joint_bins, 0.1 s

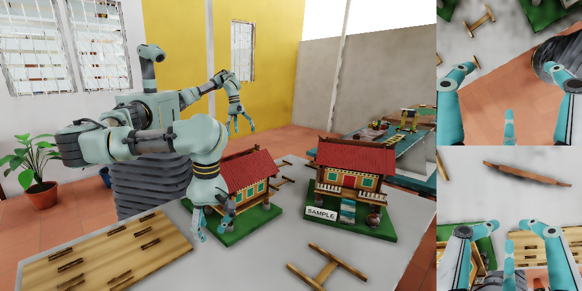R joints 98 70 -93 86 -127 117 -41, 467 -505 167, 0 0 -100, -95 -31 0, 40, tips 0 -28 146, 24 14 147, -25 14 146. L joints 121 50 -109 129 -105 83 -74, 418 181 225, 21 -15 -97, -60 -80 0, 129, tips 0 73 146, 63 -36 146, -63 -36 147. Torso joints 316. Base. Camera 612 -908 530, -26 91 -33, 96 27 -2

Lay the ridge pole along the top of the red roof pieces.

125 127 130 121 129 126 137 73 128 128 128 128 128 128 128 128 128 131 136 123 122 128 135 110 232 128 128 128 128 128 128 128 128 128 128 128 128 128
